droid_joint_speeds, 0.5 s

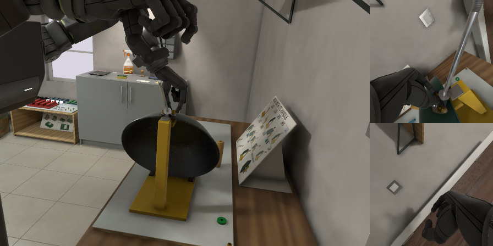R joints 73 59 -42 113 40 -69 45, 601 -282 508, 64 0 -77, 77 0 64, 10, tips 14 23 90, 14 56 92, 5 36 62, -9 34 55, -18 33 50. L joints 126 31 -124 113 74 -61 90, 534 99 319, 0 0 -100, -100 -7 0, 1, tips 12 -30 105, 13 -50 106, 5 -37 62, -8 -34 55, -18 -33 49. Torso joints 785. Base. Camera 661 -631 538, -12 94 -33, 99 15 8

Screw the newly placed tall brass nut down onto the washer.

[0.00, 0.00, 0.00, 0.00, 0.00, 0.00, 0.00, 0.88, 0.000, 0.000, 0.000, 0.000, 0.000, 0.000, 0.000, 0.000, 0.000, 0.000, 0.000, 0.000, 0.000, 0.000, 0.000, -0.03, 0.20, 0.00, 0.00, 0.07, 0.40, -0.77, 1.00, 0.002, -0.005, -0.003, 0.002, 0.007, -0.003, 0.000, 0.000, -0.006, 0.000, 0.000, -0.007, 0.000, -0.002, -0.004, 0.001, 0.000, 0.000, 0.000]
